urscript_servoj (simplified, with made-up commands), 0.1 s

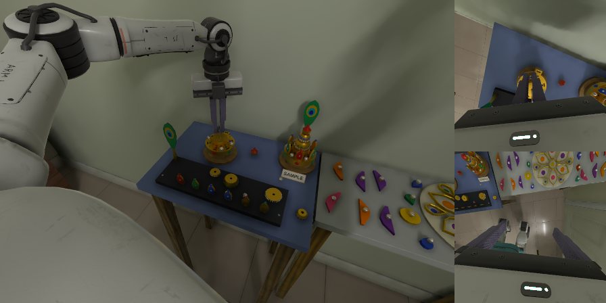R joints 155 25 -126 81 -35 102 -138, 404 -174 362, 0 0 -100, 0 -100 0, 128. L joints 108 55 -113 78 -78 85 -113, 525 395 58, 0 0 -100, 72 -69 0, 10. Torso joints 215. Base. Head 38 43. Camera 135 52 437, 58 46 -68, 62 -78 0
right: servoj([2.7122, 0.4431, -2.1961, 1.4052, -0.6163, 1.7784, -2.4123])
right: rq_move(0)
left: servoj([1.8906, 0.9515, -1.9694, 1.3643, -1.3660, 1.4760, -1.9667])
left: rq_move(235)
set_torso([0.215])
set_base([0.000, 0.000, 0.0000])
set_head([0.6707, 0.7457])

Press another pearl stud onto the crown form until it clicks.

left: servoj([1.8882, 0.9534, -1.9695, 1.3666, -1.3674, 1.4733, -1.9658])
left: rq_move(254)
set_base([0.000, 0.000, 0.0001])
